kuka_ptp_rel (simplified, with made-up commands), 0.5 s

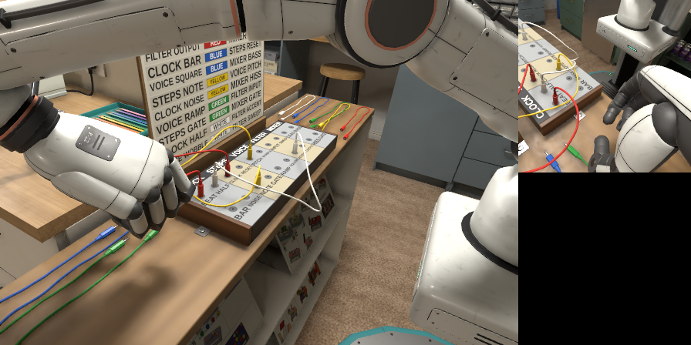R joints -37 59 46 -125 -154 84, 575 285 95, 18 -33 -93, -90 -43 -2, 9, tips 25 44 155, 25 88 156, 9 62 105, -14 57 94, -30 55 84. Torso joints 459. Base. Camera 234 579 421, 40 -76 -51, -87 -50 6

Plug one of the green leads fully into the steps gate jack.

PTP_REL {A1 -0.82, A2 8.98, A3 -7.74, A4 0.19, A5 -2.48, A6 1.96}
